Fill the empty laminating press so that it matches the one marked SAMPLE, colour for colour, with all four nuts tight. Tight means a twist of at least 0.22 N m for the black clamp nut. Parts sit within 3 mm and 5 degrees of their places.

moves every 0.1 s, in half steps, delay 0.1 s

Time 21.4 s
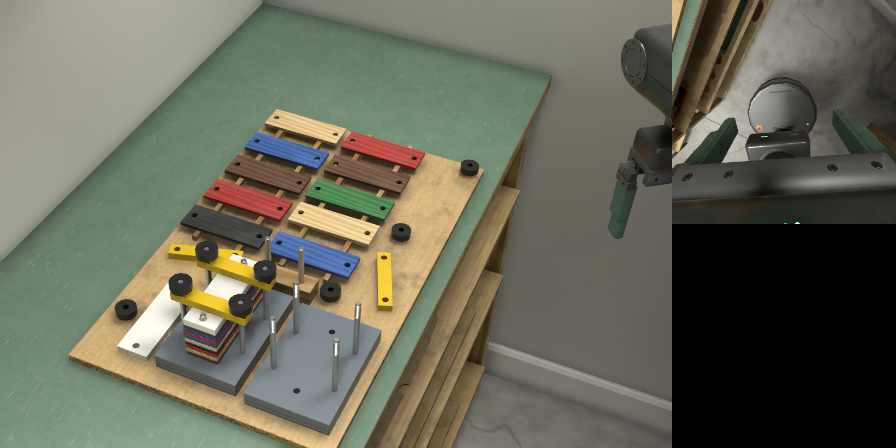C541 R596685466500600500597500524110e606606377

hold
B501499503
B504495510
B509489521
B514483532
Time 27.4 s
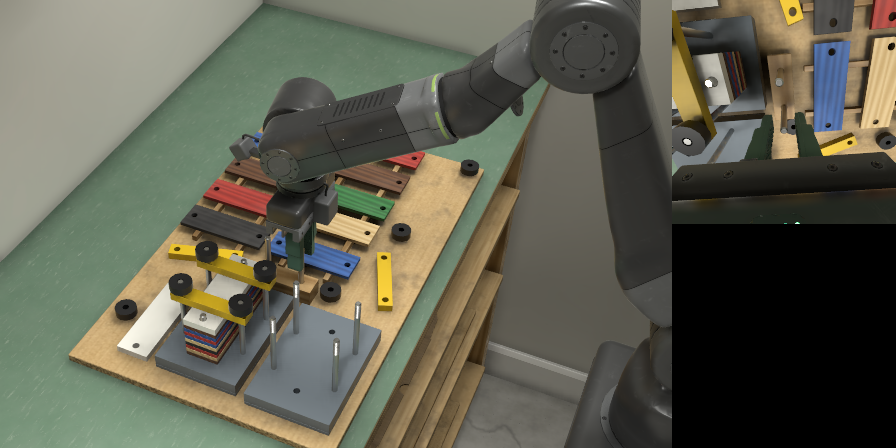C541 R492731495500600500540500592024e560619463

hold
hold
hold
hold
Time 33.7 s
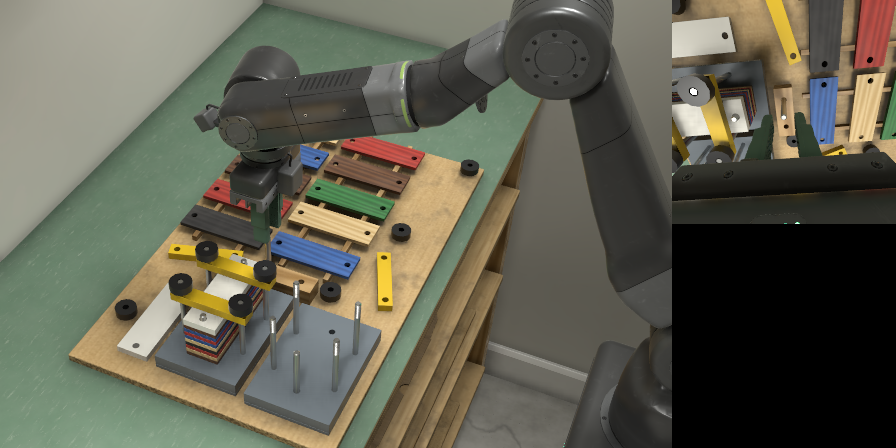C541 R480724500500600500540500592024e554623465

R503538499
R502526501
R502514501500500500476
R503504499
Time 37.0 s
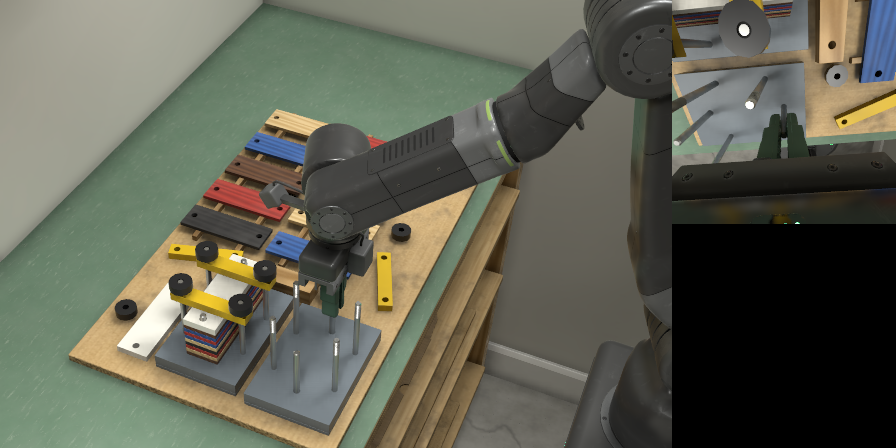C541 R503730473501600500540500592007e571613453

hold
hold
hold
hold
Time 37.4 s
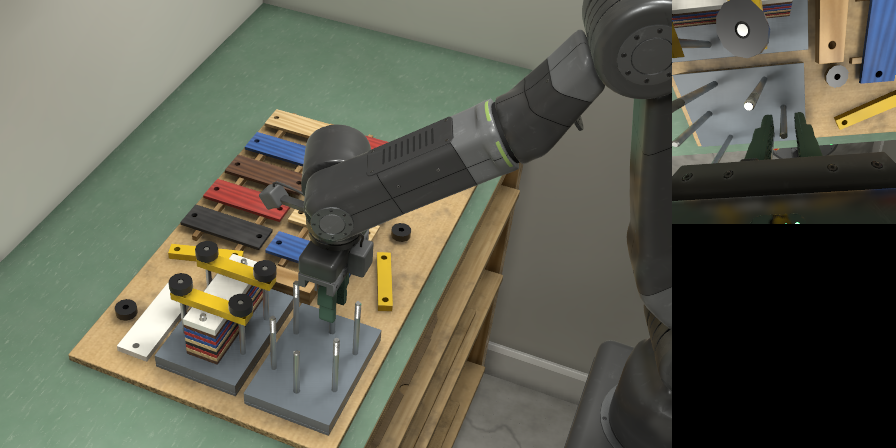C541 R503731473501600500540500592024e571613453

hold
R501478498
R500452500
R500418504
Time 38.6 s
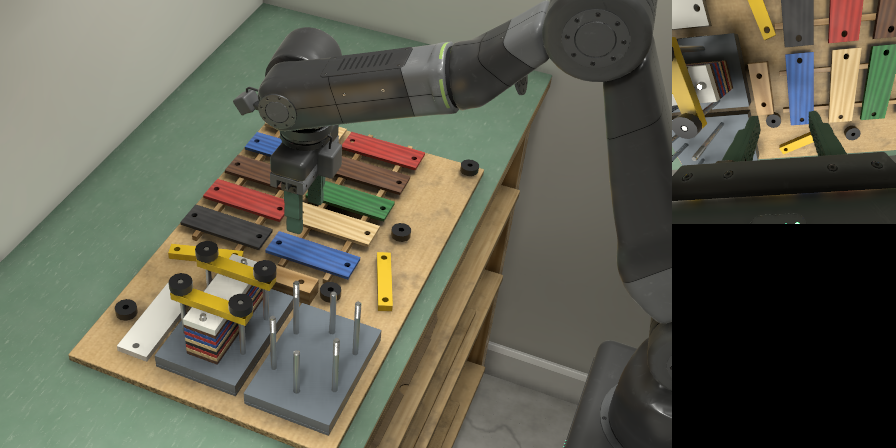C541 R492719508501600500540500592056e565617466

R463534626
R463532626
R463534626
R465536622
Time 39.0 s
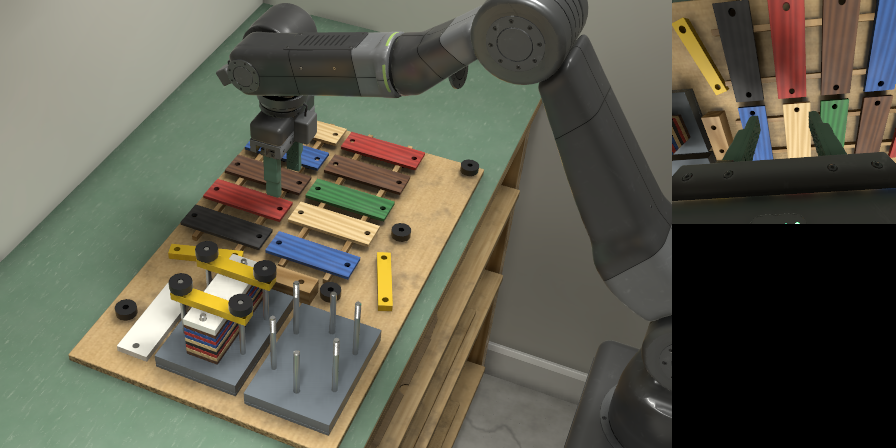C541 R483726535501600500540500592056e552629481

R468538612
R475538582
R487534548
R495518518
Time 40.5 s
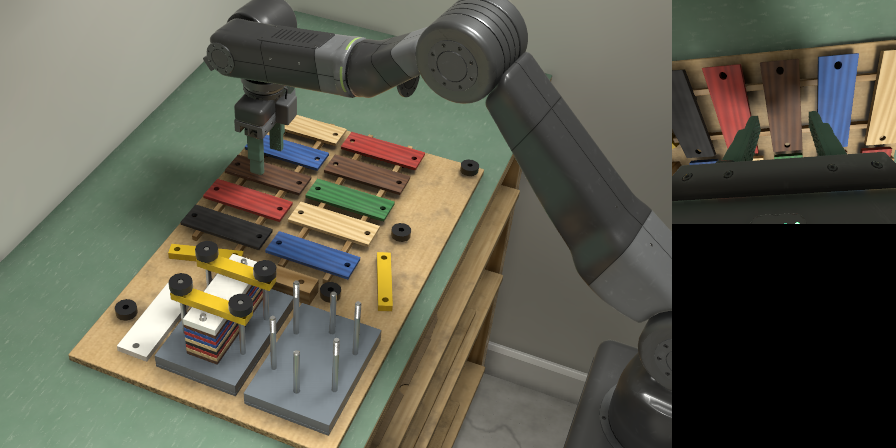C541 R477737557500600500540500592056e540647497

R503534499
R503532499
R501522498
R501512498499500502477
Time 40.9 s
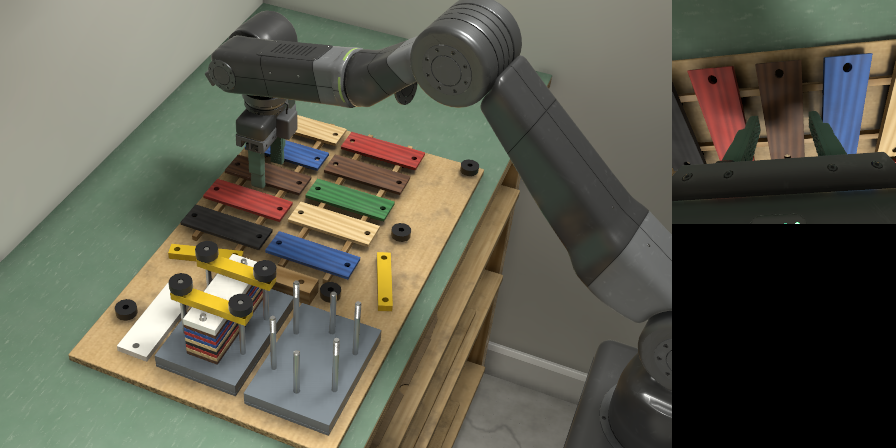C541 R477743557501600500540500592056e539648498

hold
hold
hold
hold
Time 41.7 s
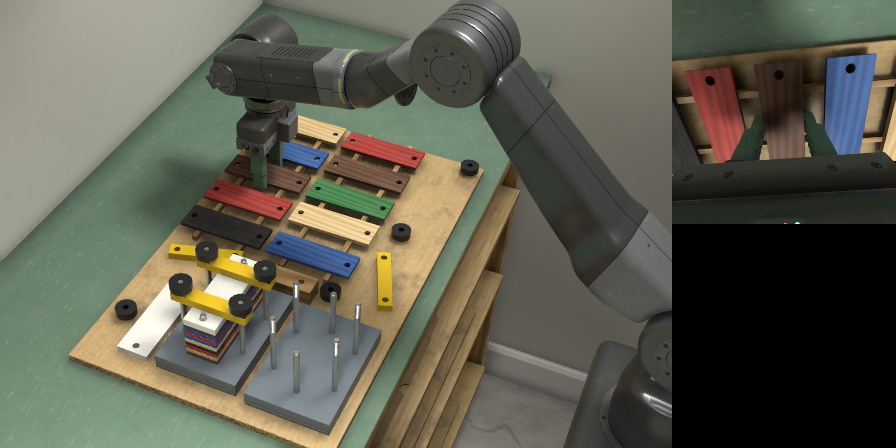C541 R477744557500600500540500592044e539649498

R508432468500486500500
R513416439500472500500
R520418410500460500500
R524430394501452498500
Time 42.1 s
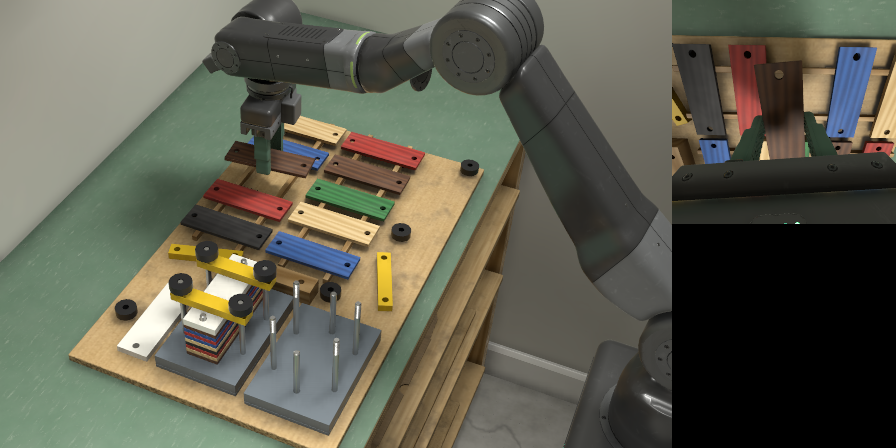C541 R479729548499600500526500596044e543641492

R526444386501448498500
R526452382500444500500
R526460378498444499500
R526462378498444499500
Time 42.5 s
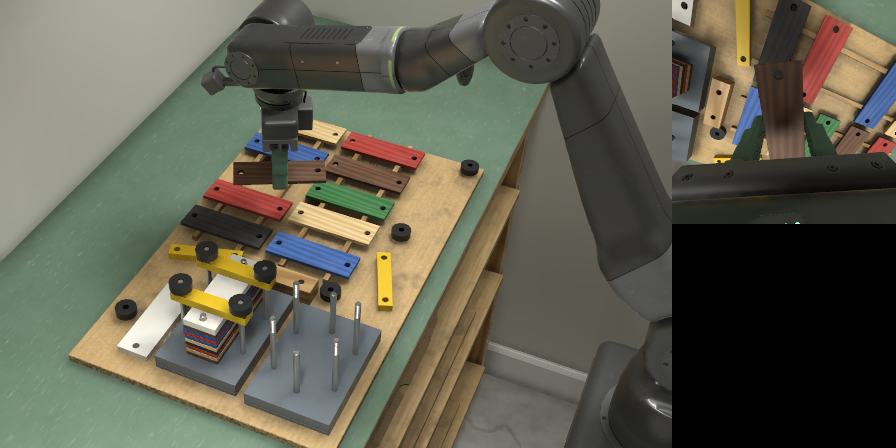C541 R484717521500600500482500598044e557623474

R526466378498444499500
R528466378500442500500
R527468376500442500500
R527472376498442499500
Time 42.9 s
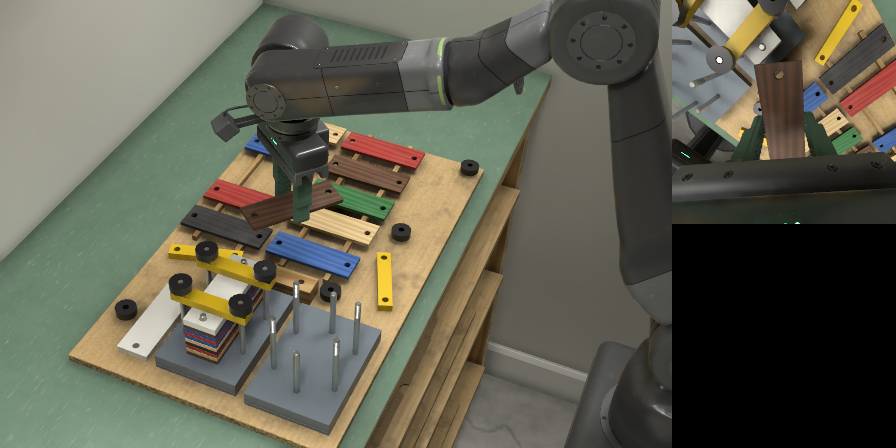C541 R490710495500600501443499582044e568615461

R527482376498442499500
R529492377498442499500
R527516385498448499500
R523540401498454499500
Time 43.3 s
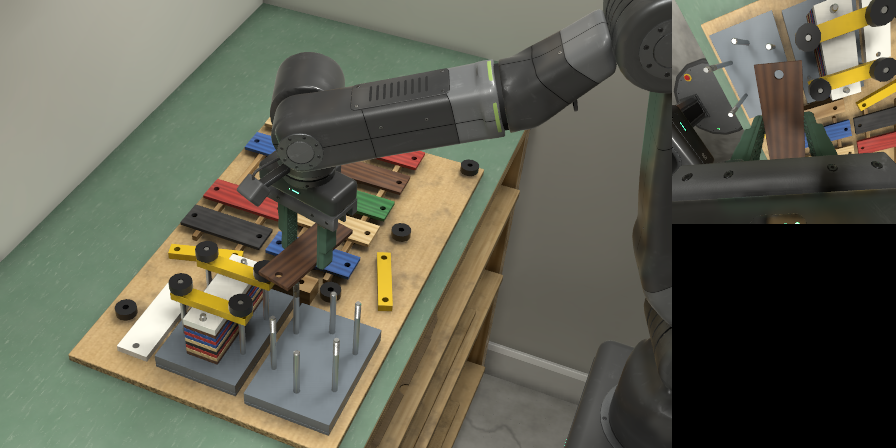C541 R495708472500600501417500556044e576612454

R513550439500470500500
R506544473499488502500
R501526494
hold
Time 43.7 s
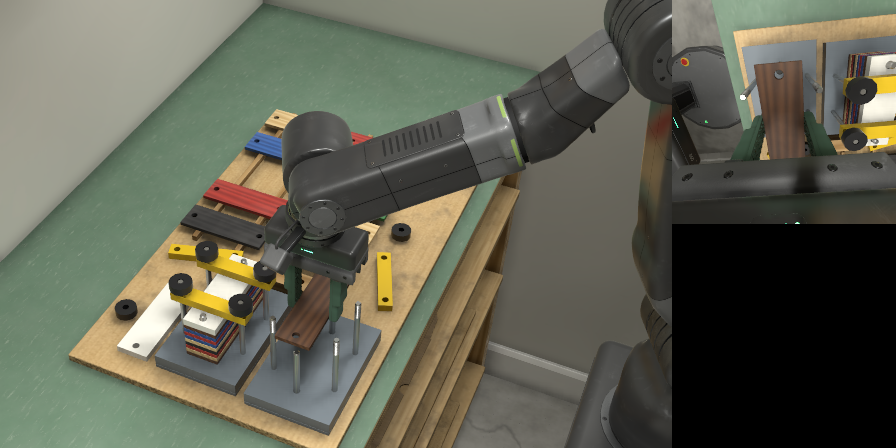C541 R497718460500600500408500540044e576612449

R502498501500500500500
hold
R502502501
R502514501
R504526502500498500500
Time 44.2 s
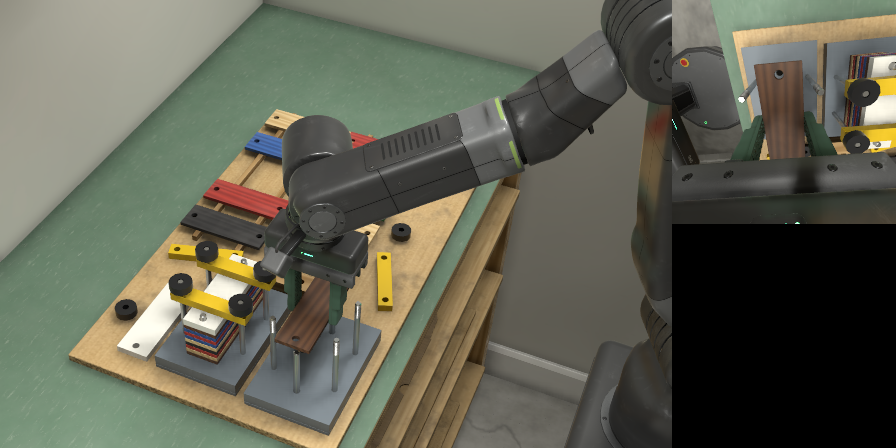C541 R497719460500600500408500540044e575612449

R502528501
R503528499
R503538499
R502550501
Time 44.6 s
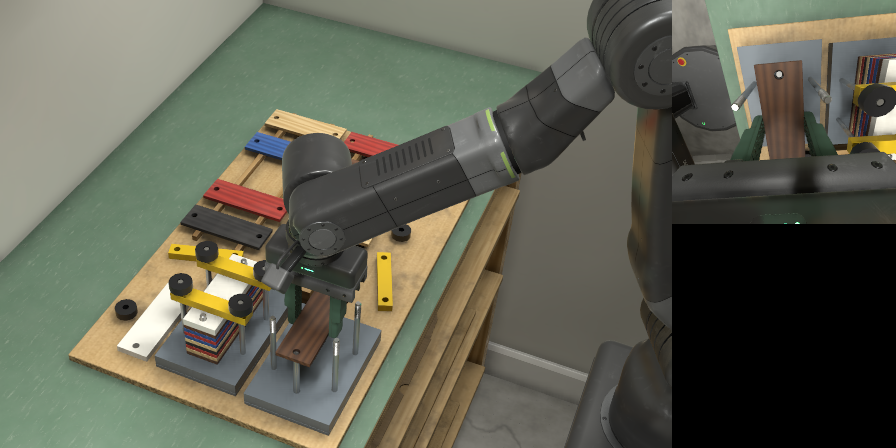C541 R497726460500600500408500539044e571613449

R502560501
R502562501
R502548501
R502530501500500500512
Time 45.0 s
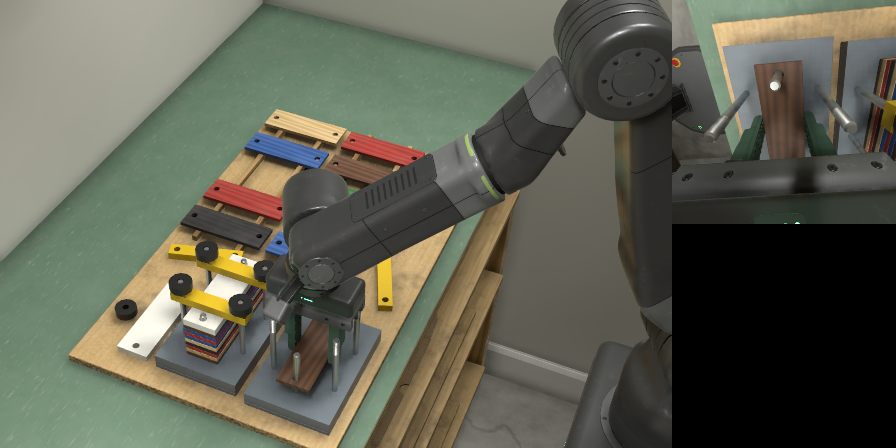C541 R497739460500600500408500539044e564617448

R503512499
hold
hold
R502494501
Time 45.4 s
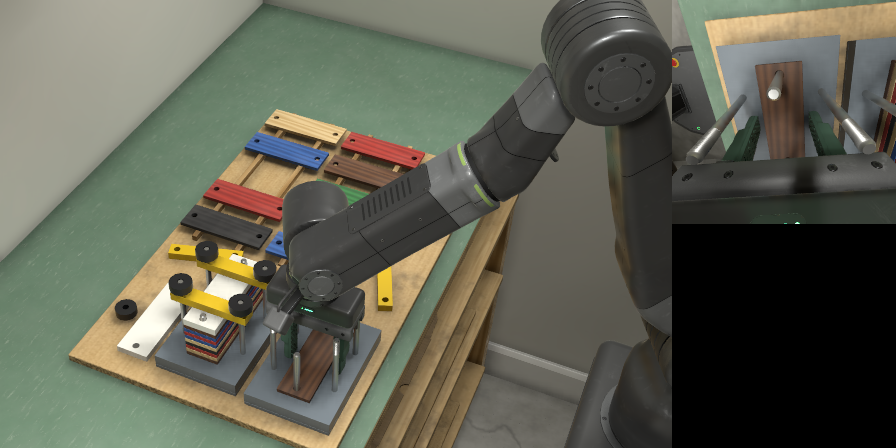C541 R497741460500600500408500539056e562617448

R502476501
R502450501
R502412501
R502386501
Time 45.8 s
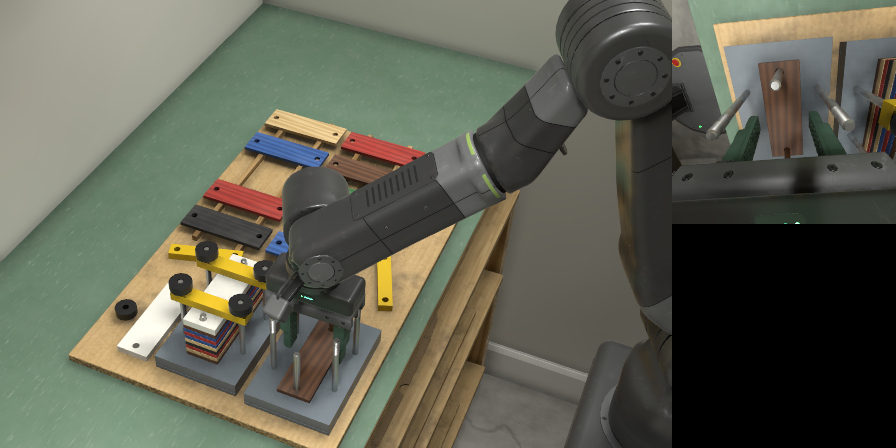C541 R497733460500600500408500539056e566616448

R502398501
R503430499
R502466501
hold
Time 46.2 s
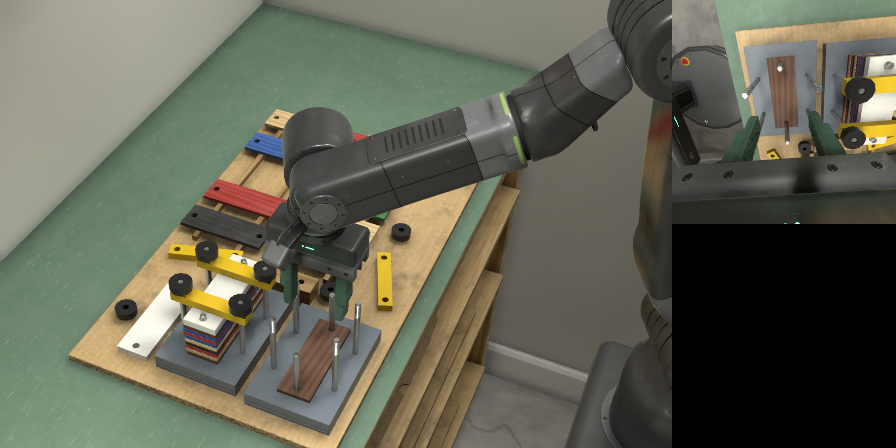C541 R497714460500600500408500539056e577611449

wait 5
R502500501
hold
hold
hold
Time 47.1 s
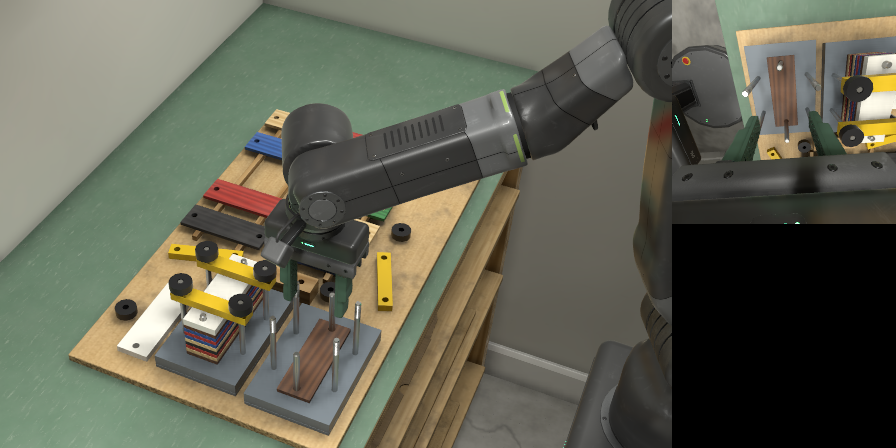C541 R497715461500600500408500539056e577611449

R505492516500510500495
R505488537500524500500
R507498570499546502500
R509512599500564500500
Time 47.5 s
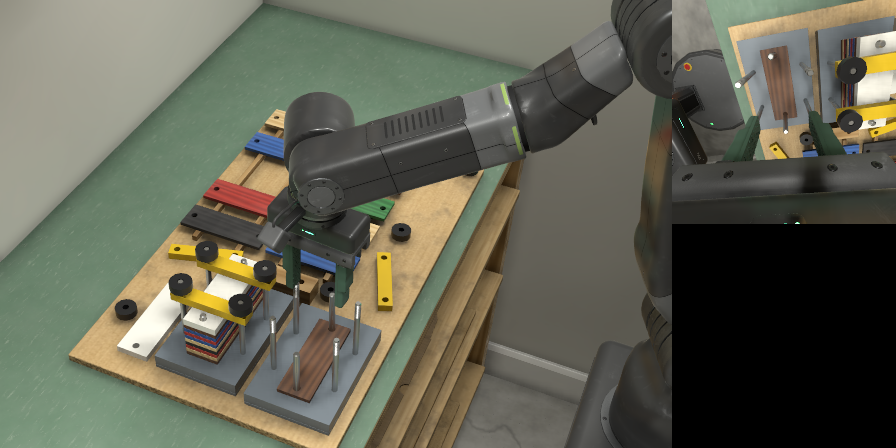C541 R498713466500600500414500550056e578611450

R510522618500576500500
R509526624502582501500
R513528626502584501500
R513528626500584500500
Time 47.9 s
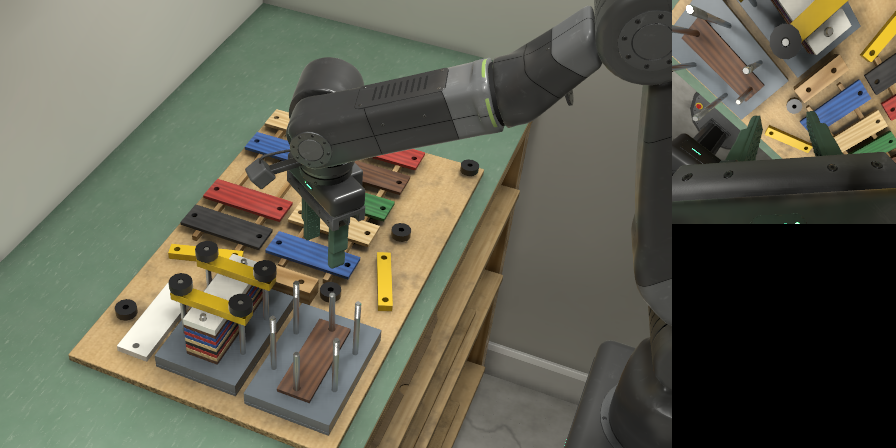C541 R500719494500600500461500592051e572613461

R513530626500584500500
R512534623503582499500
R511546613503576499500
R509554599501566498500
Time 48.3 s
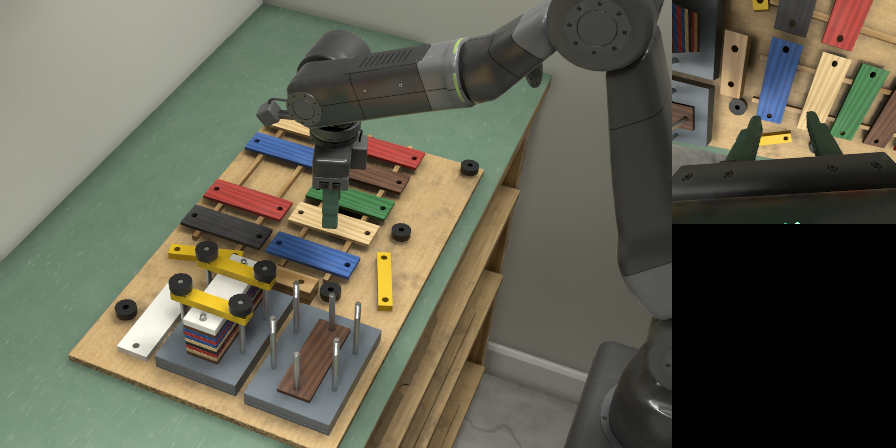C541 R502727520500600500520500598051e565619473

R505552565500542500500
R503542531502520501500
R502522508502508501500
hold
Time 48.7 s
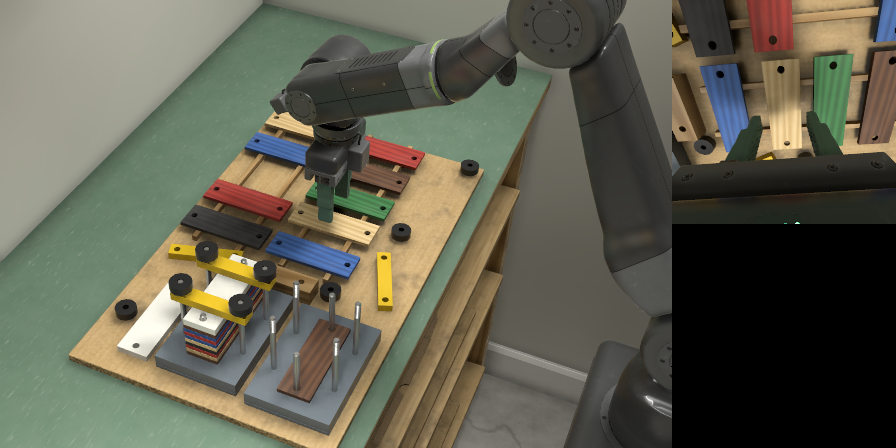C541 R503736529500600499540500592051e560623480

R501500498
hold
R501502498
R501512498
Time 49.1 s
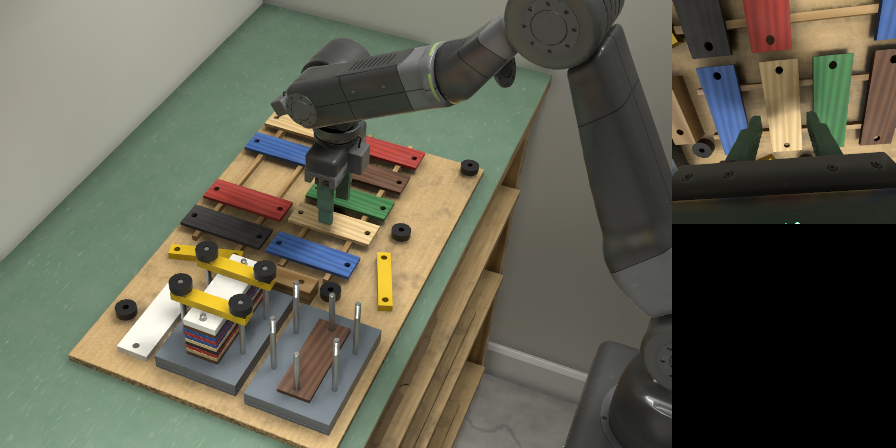C541 R503736529500600500540500592051e560623480

R503524499
R503532499
R501532498
R501524498
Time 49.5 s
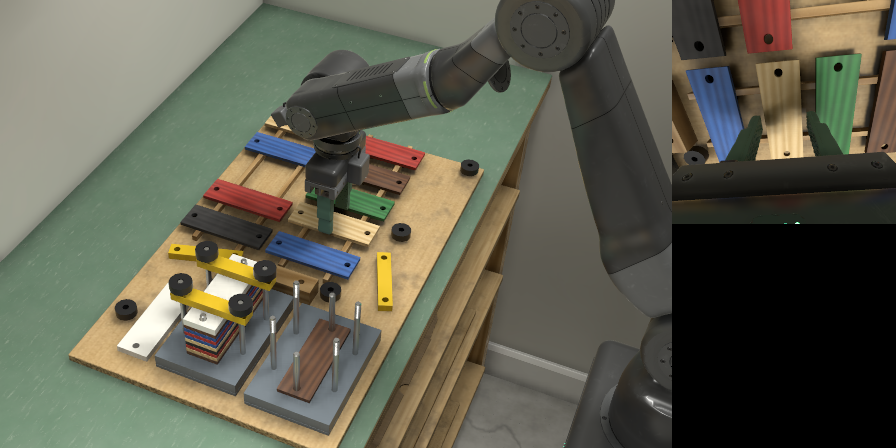C541 R503742529500600500540500592051e558625481

R501512498502500501482
R503504499
hold
hold
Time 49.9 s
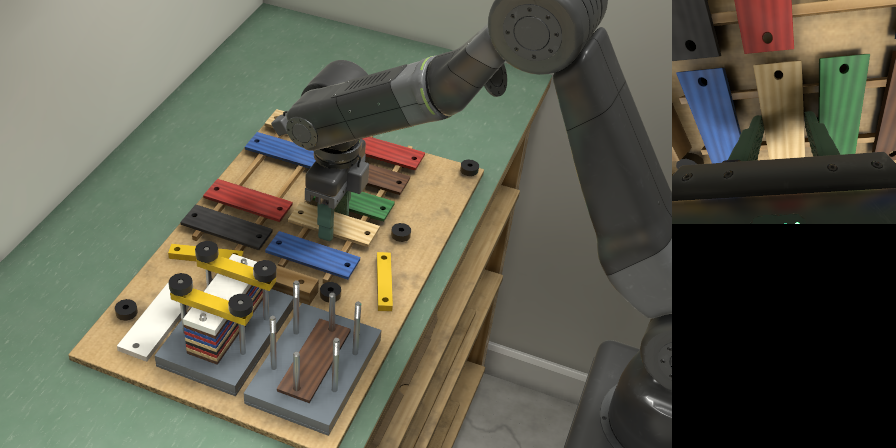C541 R503744529500600500540500592044e556626482

R501496498
R502480496500498500500
R500460491500494500500
R497440464500476500500
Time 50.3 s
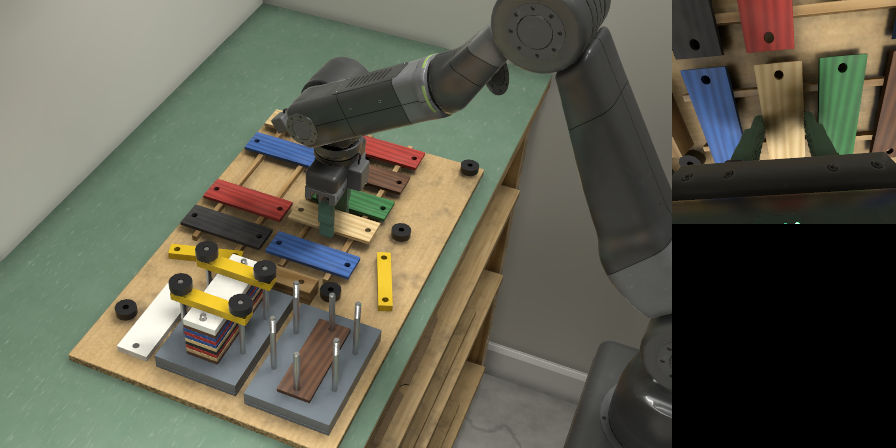C541 R503740528500600500538500592044e558624480

R496426434500456500500
R495424406500440500500
R494432394498432499500
R493440389498428499500
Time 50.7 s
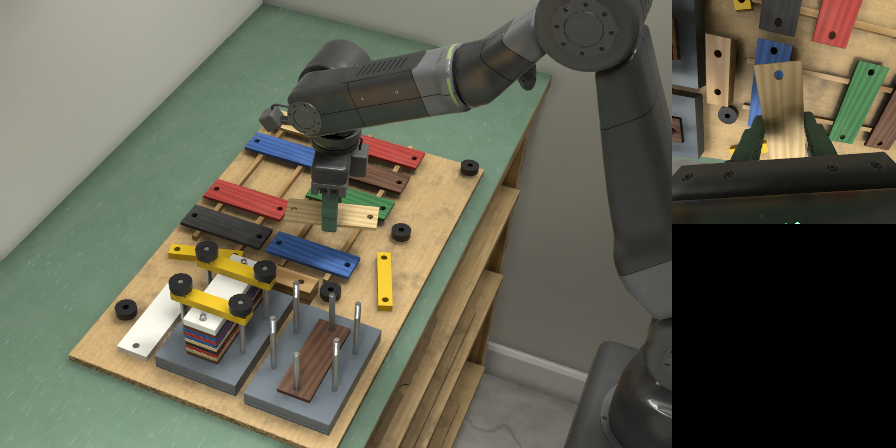C541 R502727514500600500506500600044e565618472

R491444388500426500500
R492446386500426500500
R493446384498424499500
R491452383498422499500
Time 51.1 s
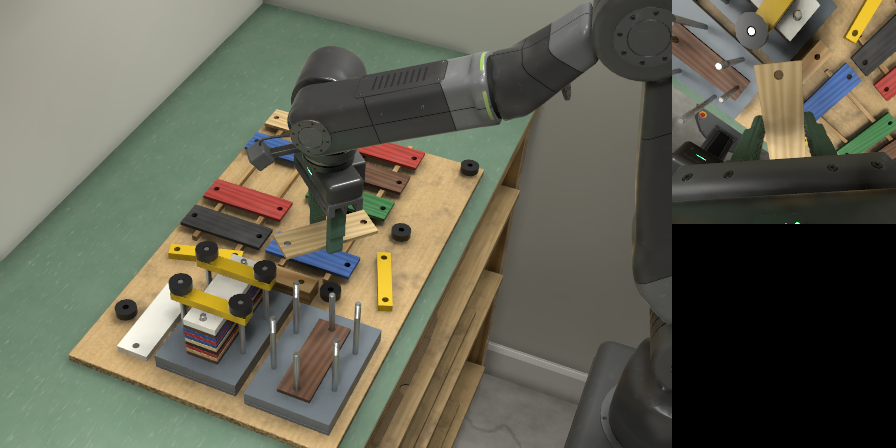C541 R500715490500600501453499588044e574613460

R491466383498422499500
R492496390498428499500
R493526405497436501500
R495542438499460502500
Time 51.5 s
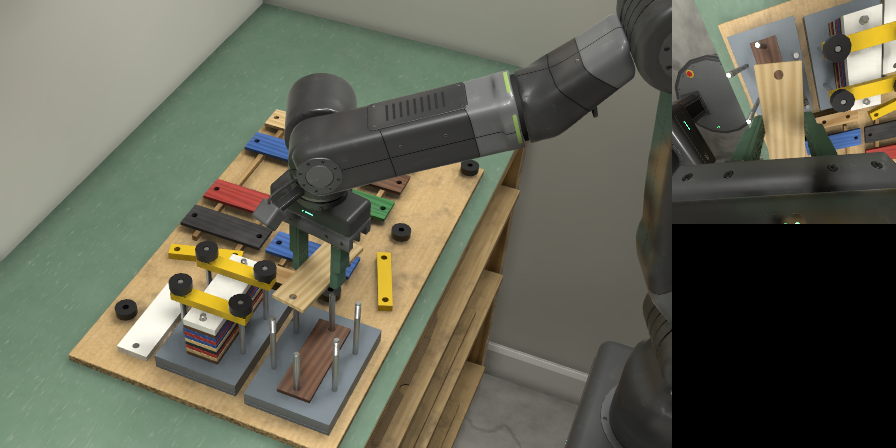C541 R497712464500600500411500546044e578611450

R498542474499484502500
R500524496
R502508501
R502500501500500500500
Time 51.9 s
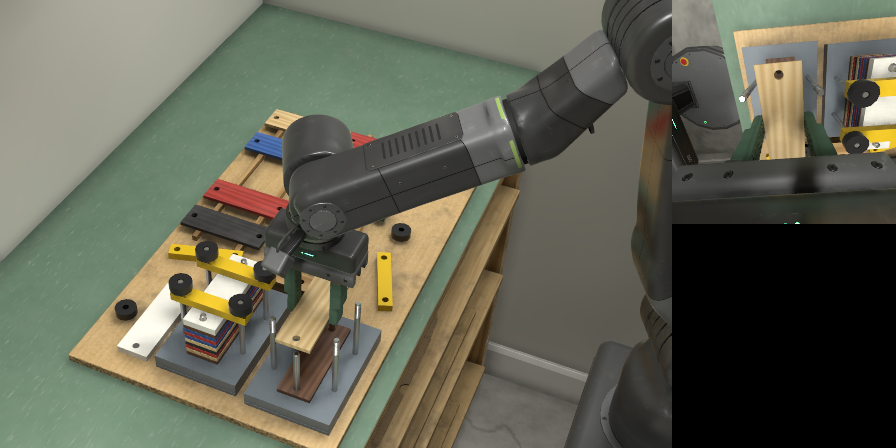C541 R497718460500600500408500539044e576612449

hold
R502502501
R502512501
R502524501
R502528501
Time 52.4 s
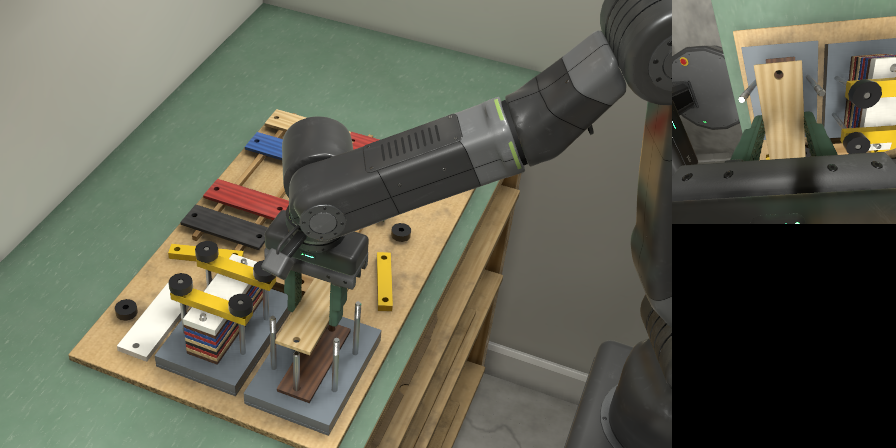C541 R497720460500600500408500539044e574612449

R504526502
R504534502
R504546502
R502556501
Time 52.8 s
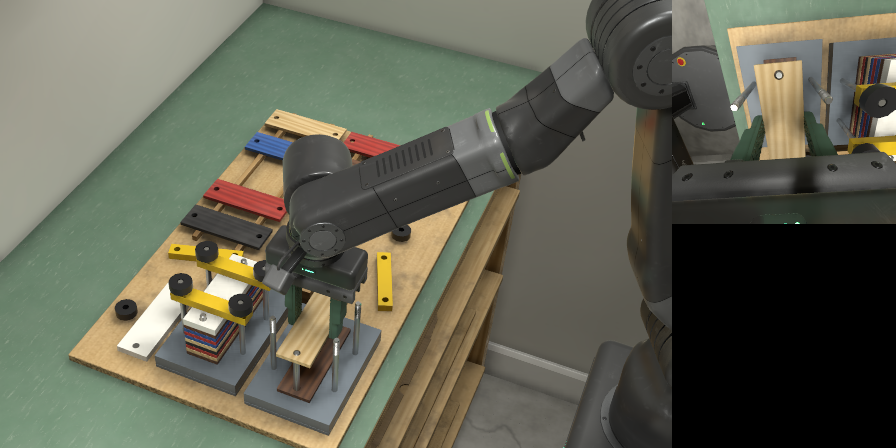C541 R497727461500600500408500539044e570614449

R504558502
R502546501500502500500
R502528501500502500512
R502510501
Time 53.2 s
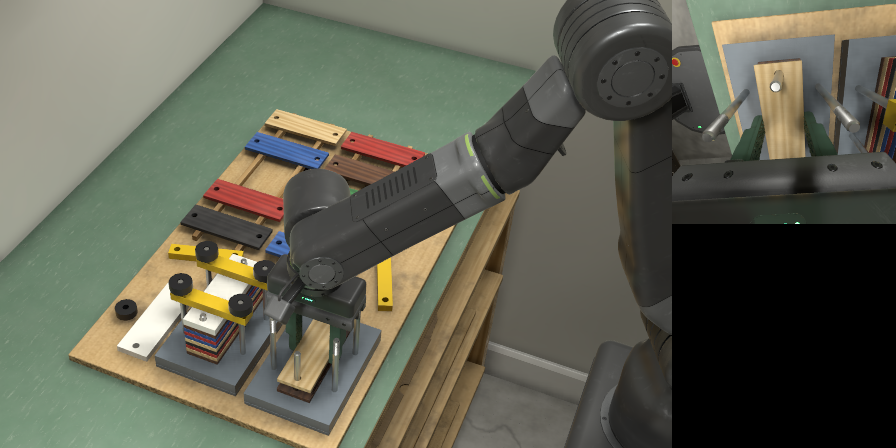C541 R497738461500600500408500540044e564616449

hold
hold
hold
hold
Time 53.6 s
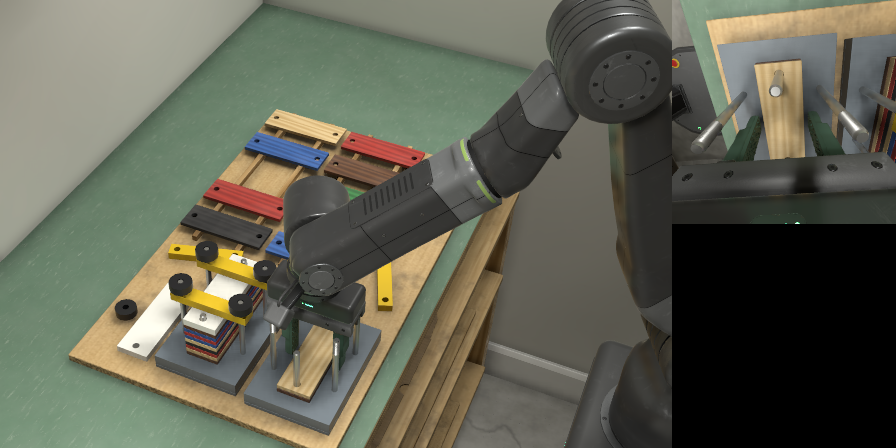C541 R497739461500600500408500540056e563617449

R503496499
R503478499
R502452501
R502416501
R502394501
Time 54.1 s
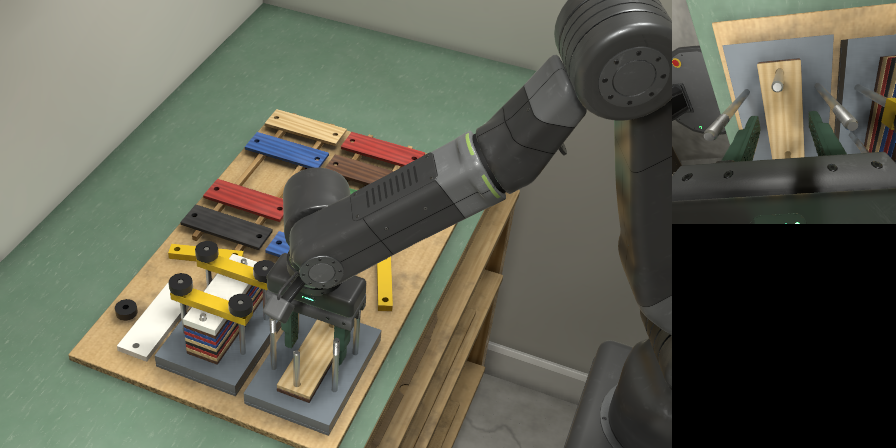C541 R497732461500600500408500540056e570614449

R503404499
R503434499
R502468501
hold
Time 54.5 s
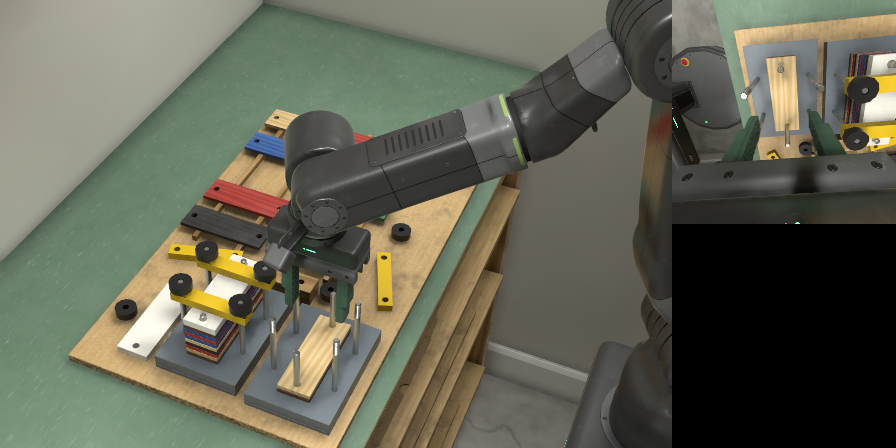C541 R497715461500600500408500540056e578611449

hold
hold
R497492514500508500500
R490488535500520500500
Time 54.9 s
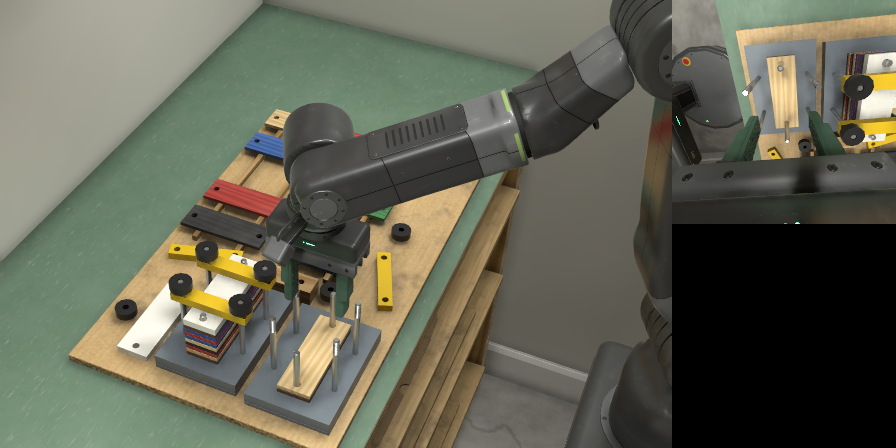C541 R497715461500600500408500540056e577611450

R477496570500538500500
R468510599500554500500
R460518617500564500500
R458520621502568501500
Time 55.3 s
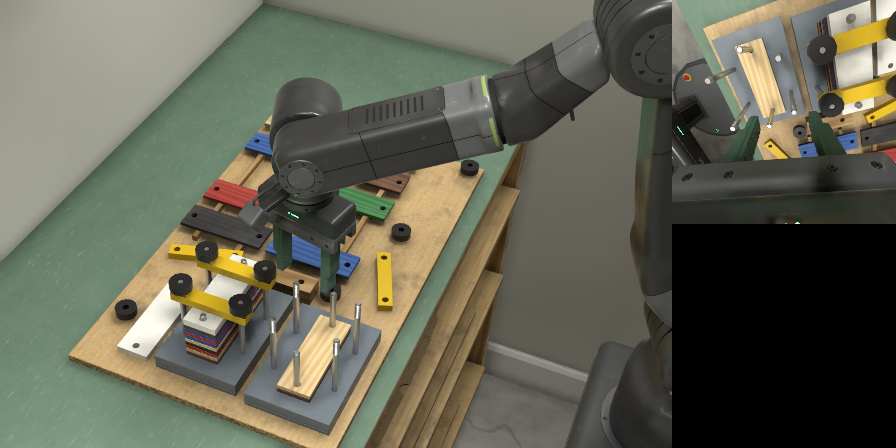C541 R493714474500600500422500562056e572613454

R459522624502570501500
R460522622502568501500
R460522622500568500500
R460522622502568501500
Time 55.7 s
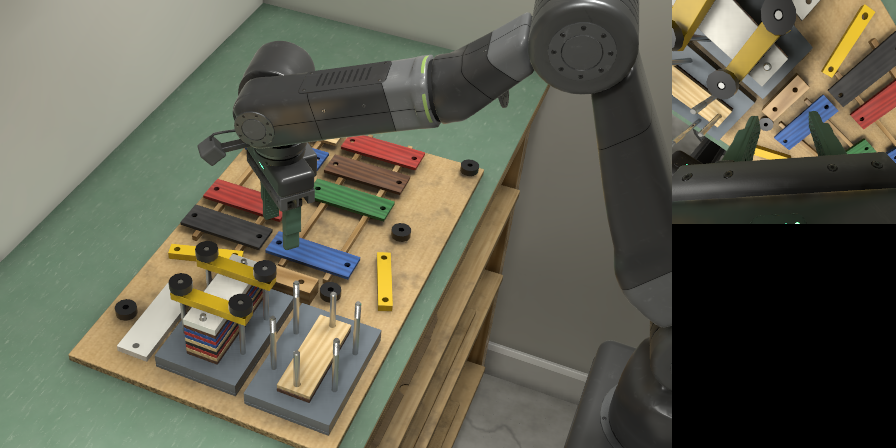C541 R484719500500600500462500592056e559620465

R462526623502568501500
R461530620502568501500
R463540612502564501500
R467550598502556501500
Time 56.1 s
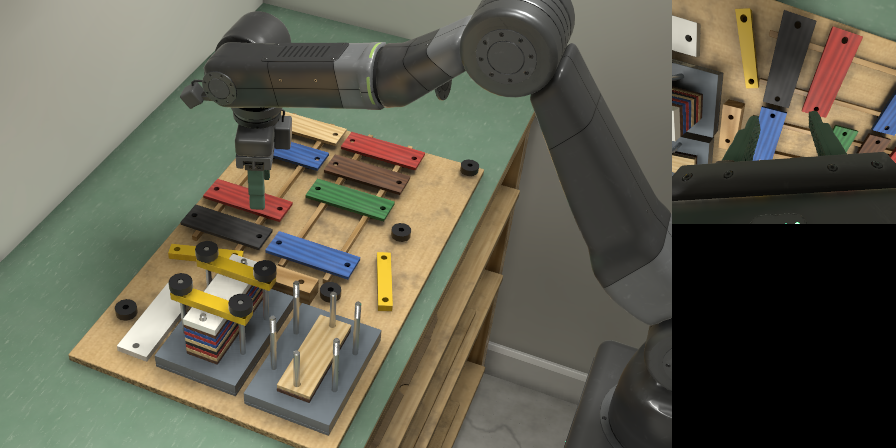C541 R474726529501600500517500598056e544635482

R480550565502536501500
R492542532502518501500
R498520508501506503500
R500506500
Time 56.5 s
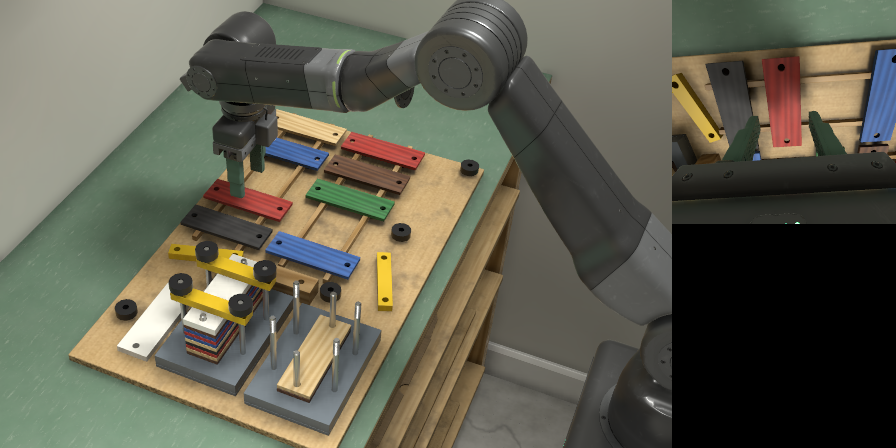C541 R470736542501600500540500592056e538643489

hold
hold
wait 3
R499496497
hold
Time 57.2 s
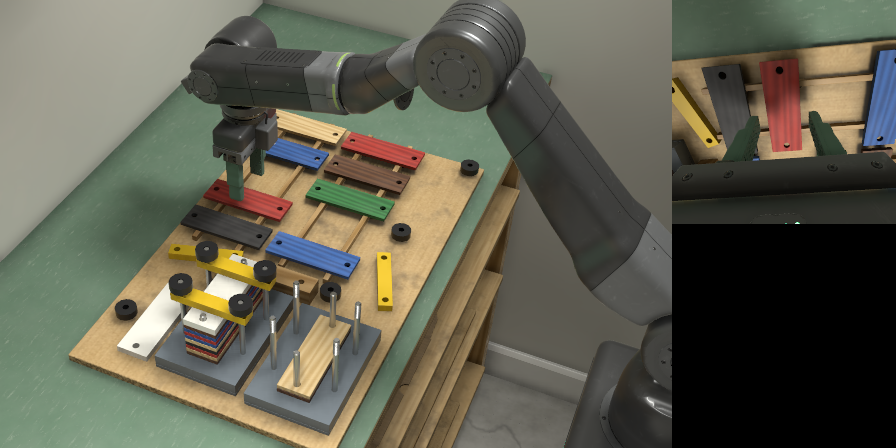C541 R470736542500600500540500592056e539643489

R501498498
hold
hold
R503512499
R503526499
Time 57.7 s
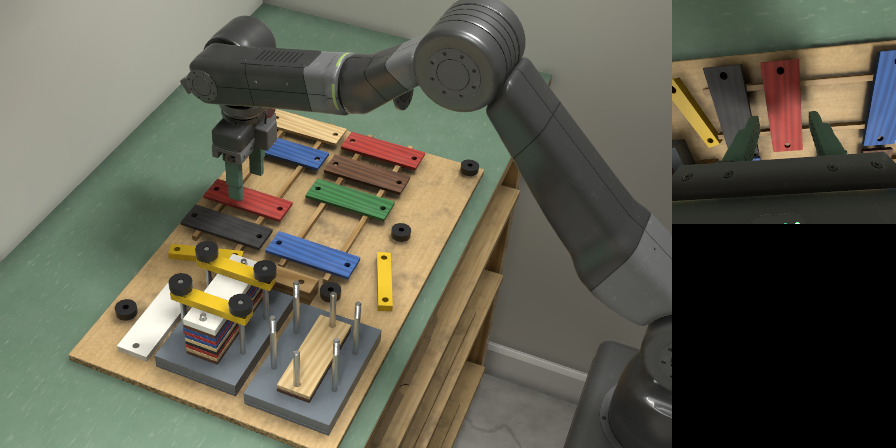C541 R470736541500600500540500592056e539643488

R503534499
R503532499
R504524497
R502512496500500500477
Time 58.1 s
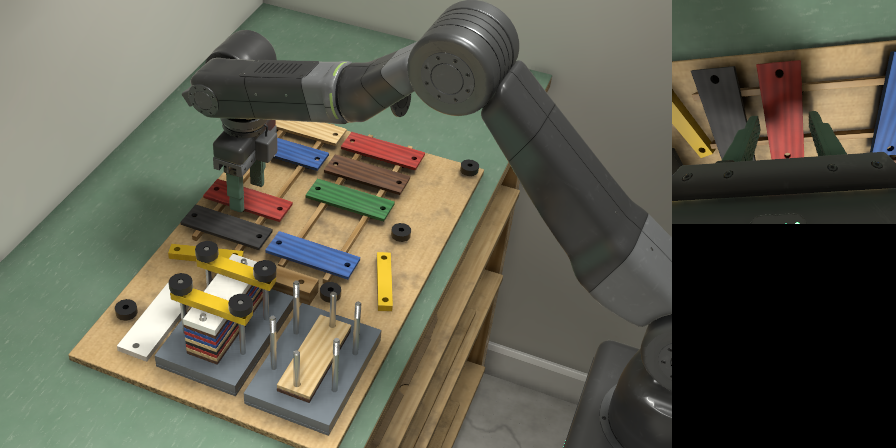C541 R470743541500600500540500592056e537646489

R501504498
hold
hold
hold
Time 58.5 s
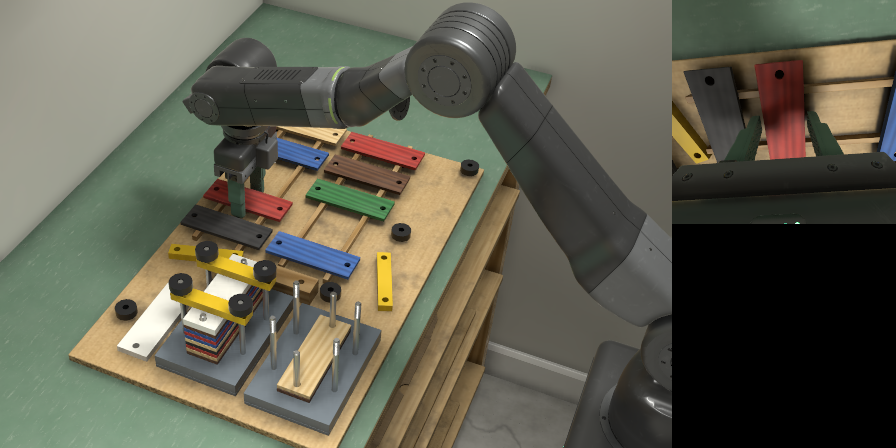C541 R470744541500600500540500592044e536646490

hold
R501494498
R501478498
R504458493500496500500
R513432468500482500500
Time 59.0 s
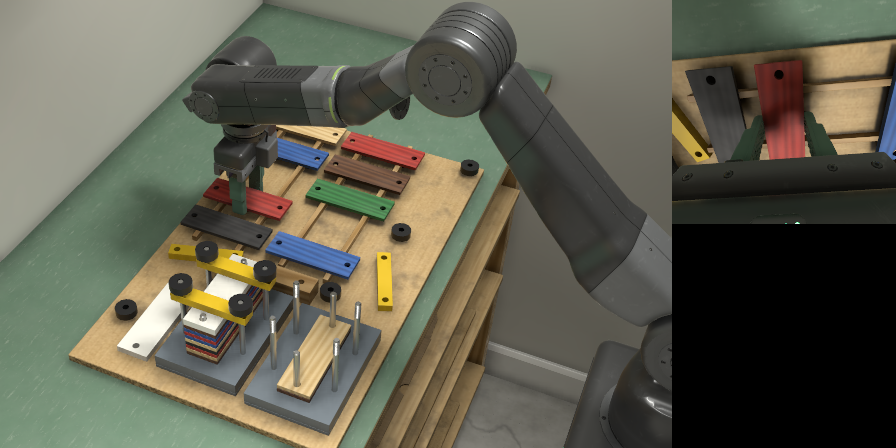C541 R470743541500600500540500592044e537645489

R522418439500468500500
R530420412500454500500
R536434397501444498500
R539448387501438498500
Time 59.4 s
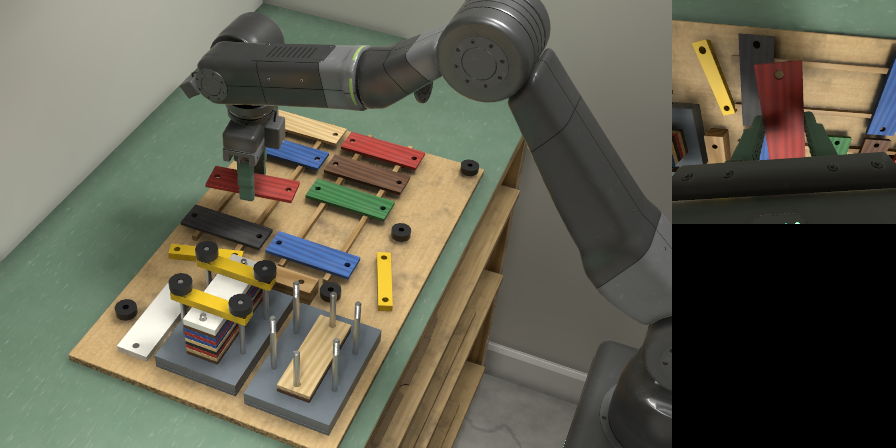C541 R474728530499600500519500598044e545634481

R540458383498436499500
R541464381498434499500
R541466381498434499500
R541468381500434500500
